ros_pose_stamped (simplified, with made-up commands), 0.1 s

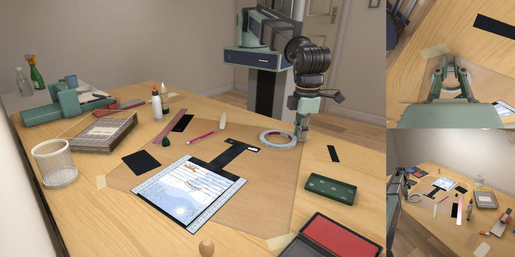R 486 517 15, 0 0 -100, 65 76 -1, 14. Camera 1151 822 382, -56 -70 -44, -76 64 -5
pose: {position: {x: 0.4864, y: 0.5169, z: 0.0154}, orientation: {x: -0.349, y: -0.937, z: 0.002, w: 0.001}}
gripper: {position: 0.0136}

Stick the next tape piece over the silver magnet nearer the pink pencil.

pose: {position: {x: 0.4886, y: 0.5153, z: 0.0154}, orientation: {x: -0.348, y: -0.937, z: 0.003, w: 0.001}}
gripper: {position: 0.0130}
